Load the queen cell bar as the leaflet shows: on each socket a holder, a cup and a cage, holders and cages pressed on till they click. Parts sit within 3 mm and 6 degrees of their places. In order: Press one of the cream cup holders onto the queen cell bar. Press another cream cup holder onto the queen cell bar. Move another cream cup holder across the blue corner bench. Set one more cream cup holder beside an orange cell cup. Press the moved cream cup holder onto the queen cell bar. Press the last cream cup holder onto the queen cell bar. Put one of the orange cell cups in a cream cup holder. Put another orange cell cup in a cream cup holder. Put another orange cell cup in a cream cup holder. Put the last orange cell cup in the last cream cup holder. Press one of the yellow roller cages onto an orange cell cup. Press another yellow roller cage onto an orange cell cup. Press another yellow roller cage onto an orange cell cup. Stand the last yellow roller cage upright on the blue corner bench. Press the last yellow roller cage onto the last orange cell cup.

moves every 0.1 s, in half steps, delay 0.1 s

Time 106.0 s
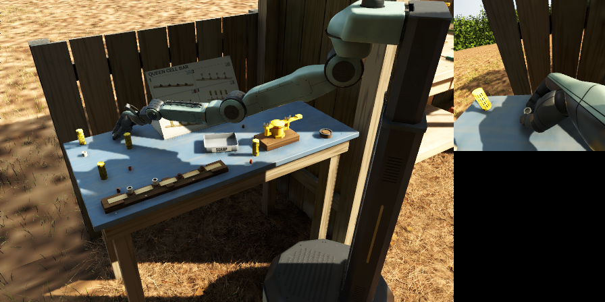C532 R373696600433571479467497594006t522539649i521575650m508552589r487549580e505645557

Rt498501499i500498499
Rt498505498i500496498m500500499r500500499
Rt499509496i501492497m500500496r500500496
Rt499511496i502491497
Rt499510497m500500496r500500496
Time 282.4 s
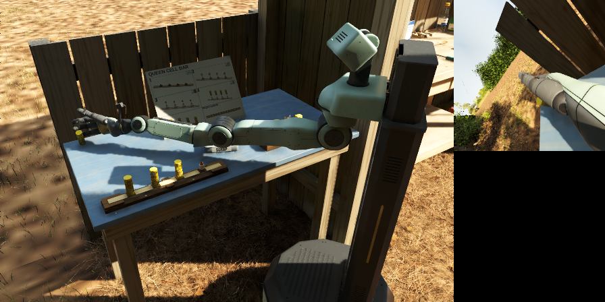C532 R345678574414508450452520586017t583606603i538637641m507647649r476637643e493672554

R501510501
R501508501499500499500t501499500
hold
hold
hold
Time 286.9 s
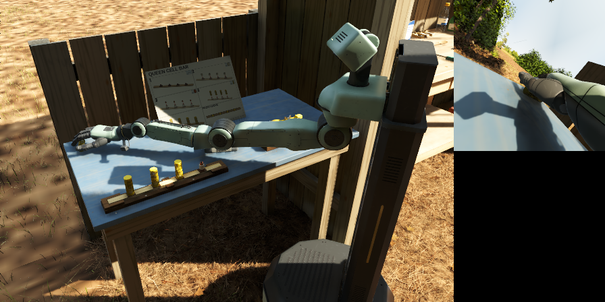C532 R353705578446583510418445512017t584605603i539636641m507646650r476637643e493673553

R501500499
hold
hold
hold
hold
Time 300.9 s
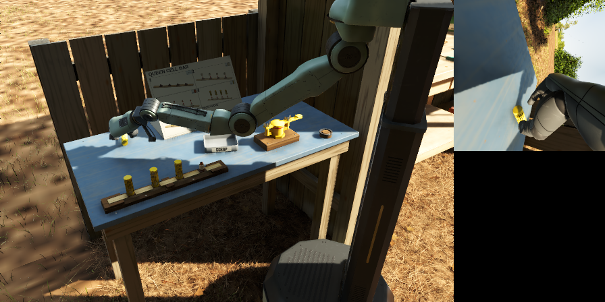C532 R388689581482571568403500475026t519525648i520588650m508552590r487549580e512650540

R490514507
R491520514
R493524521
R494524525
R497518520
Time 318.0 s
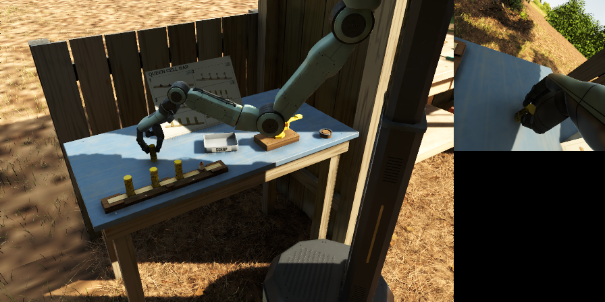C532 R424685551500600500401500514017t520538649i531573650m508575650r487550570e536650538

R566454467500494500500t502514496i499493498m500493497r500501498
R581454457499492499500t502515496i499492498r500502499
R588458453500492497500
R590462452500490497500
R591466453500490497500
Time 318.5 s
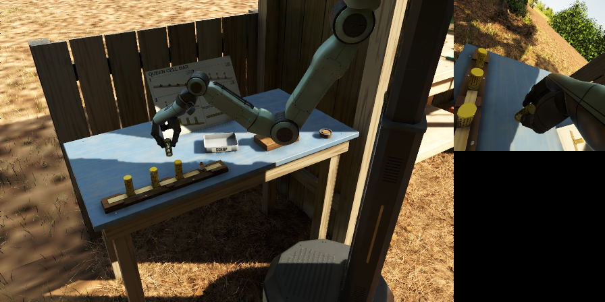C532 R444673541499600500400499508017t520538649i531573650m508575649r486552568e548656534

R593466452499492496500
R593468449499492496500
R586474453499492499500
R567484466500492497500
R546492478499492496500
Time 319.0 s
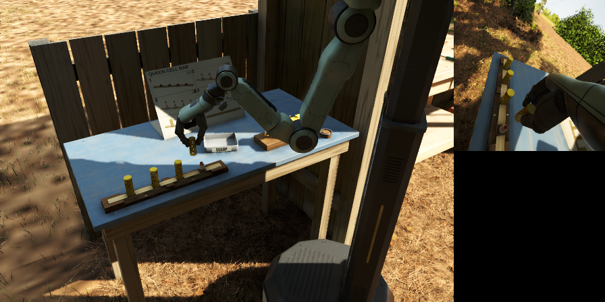C532 R468664528498600501400498501017t520538649i531573650m508575649r486552568e563662530

R524500488
R510506493
hold
R501500499
hold
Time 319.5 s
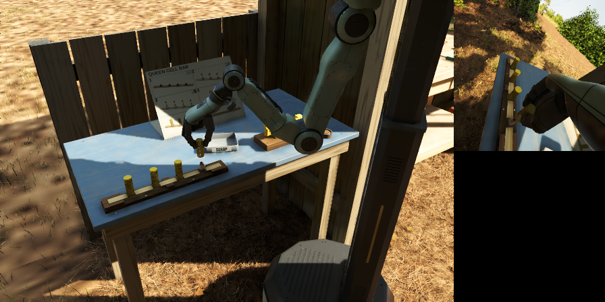C532 R473664525500600500400500498017t520538649i531573650m508575649r486552568e568663529

R500500500
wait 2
R503518500500500503500
R506536500499500504500
R506536500
R503526500499500501500
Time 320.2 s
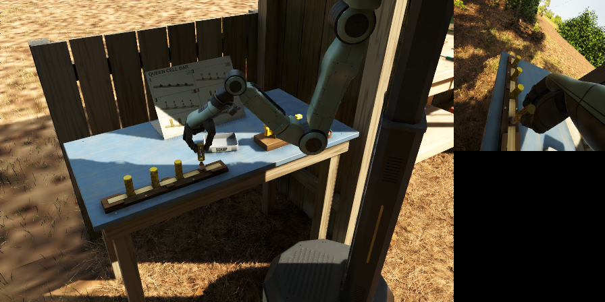C532 R473669525499600499400499498017t520538649i531573650m508575649r486552568e572664529

R500514500
hold
R500500500
hold
R500500500
R500504500
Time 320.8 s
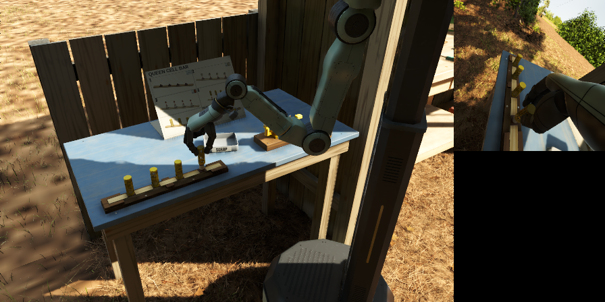C532 R473672525498600499400498498017t520538649i531573650m508575649r486552568e575665529

R499506501
R499510501
R500514500
R501516499
R500516500
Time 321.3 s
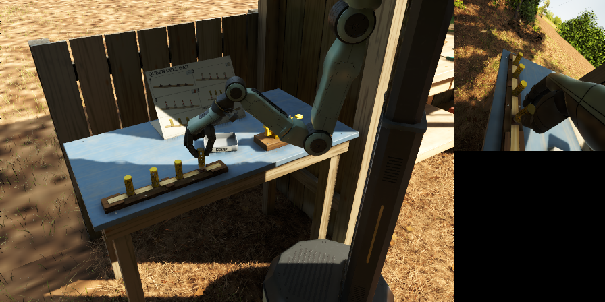C532 R473674525498600499400498498017t520538649i531573650m508575649r486552568e576665529

R500510500500500503500
hold
hold
R500508500t502519494i498491497m499491497
R500518500t504529490i497486495m499487495r500499500
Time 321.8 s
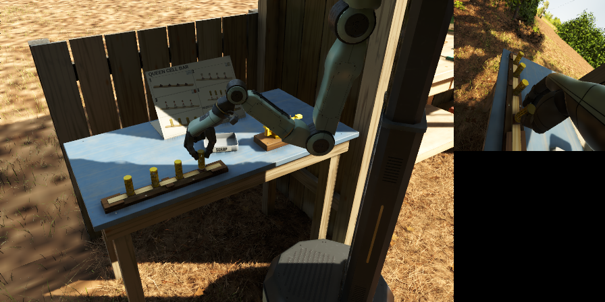C532 R473676525497600499400497498017t520538649i531573650m508575649r486552568e578665529

R500520500t504531488i497484494m499485494
R500518500t504532487i497483494m499484493
R500514500
R500518500r500501500
R499522501
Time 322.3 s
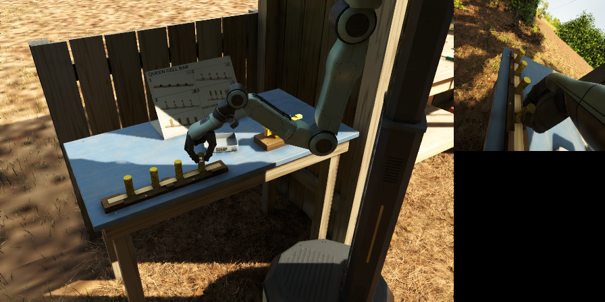C532 R473680525496600499400496498015t521540648i531573650m508574649r487551568e580665529

R500524500
R500522500
hold
hold
R500510500t501517495i499492498m500493498
R500502500t500501500i500501500m500500501
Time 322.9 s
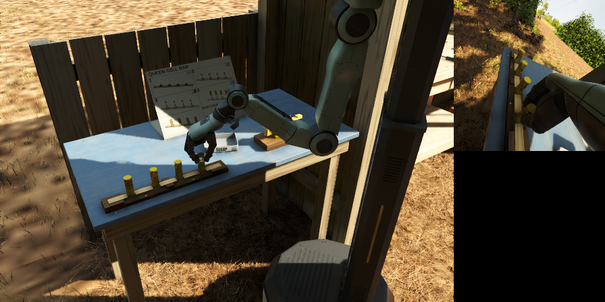C532 R473680525496600499400496498015t520539648i531572650m507574649r486552568e581665529

R500502500500500497500t500499500m500501500
hold
Rt500500499i500501499m500501499
Ri500501500
Rt500496500i500505500m500505500r500500501
Rt500491500i499510500m500510500r500498505
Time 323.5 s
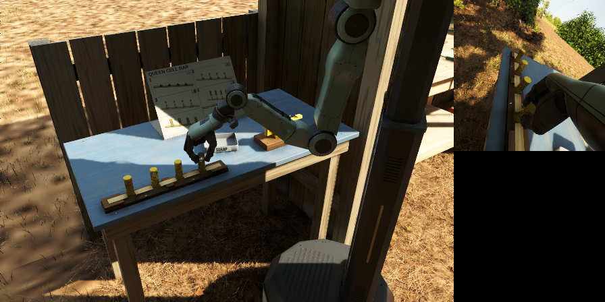C532 R473680525497600499400497498020t520537648i531575649m507576649r486552568e580665529

Rt499491500m501510501r500499506
R500492500t499498500i500502500m501502501r500499506
R501468501t499498500i500501500m500501500r500499506
R507442502t500496500i500504500m500503500r500498505
R525424500t500492500i500509500m500508500r500498504
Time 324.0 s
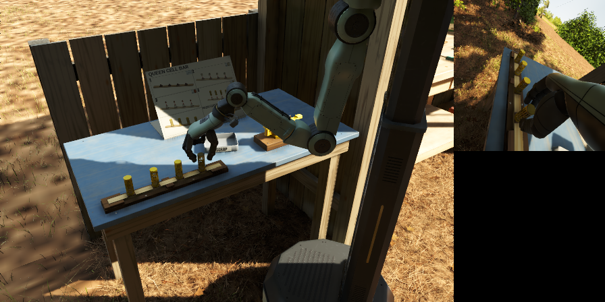C532 R474677525497600499400497498035t519529648i531583650m508584650r487550575e579665529

R548414501t500489500i500511500m500511500
R561412502i500508500m500508500
R561424502t500494500m500504500r500500501
R541454502
R517482500
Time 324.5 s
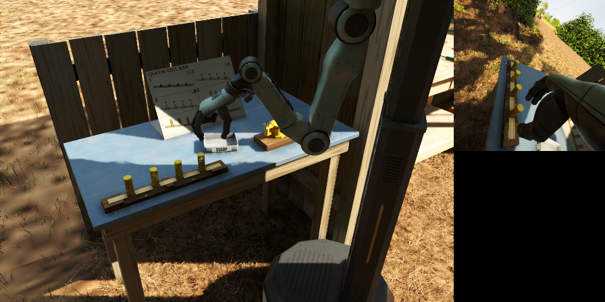C532 R486655526496600499400496498058t519518648i531595650m508596650r487548579e574664530

R504496499
hold
R500498500
hold
hold
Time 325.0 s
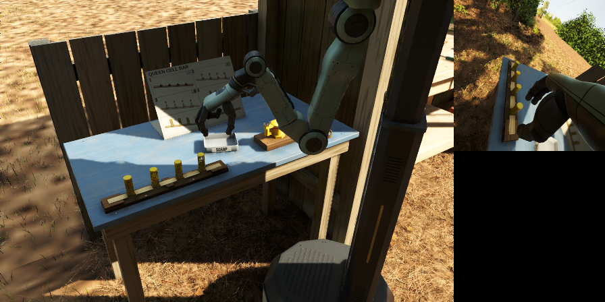C532 R488653526497600499400497498060t519517648i531595650m508596650r487548580e572664530

hold
hold
hold
hold
hold
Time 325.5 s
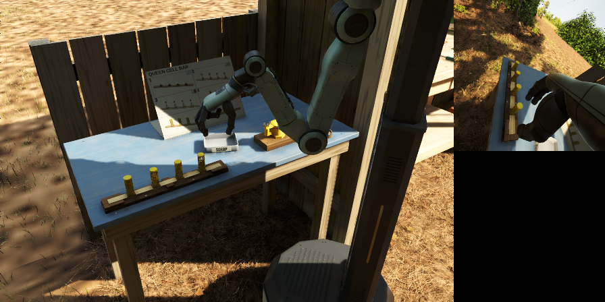C532 R488653526498600499400498498060t519517648i531595650m508596650r487548580e572664530

hold
hold
hold
hold
hold
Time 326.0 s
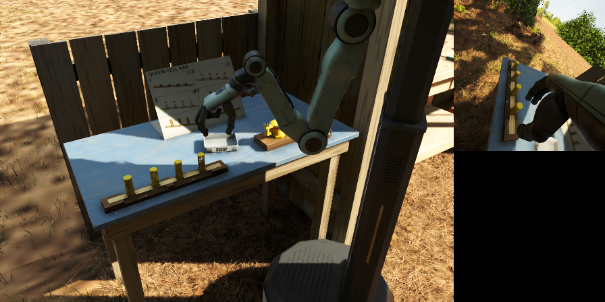C532 R488653526498600499400498498060t519517648i531595650m508596650r487548580e572664530

done
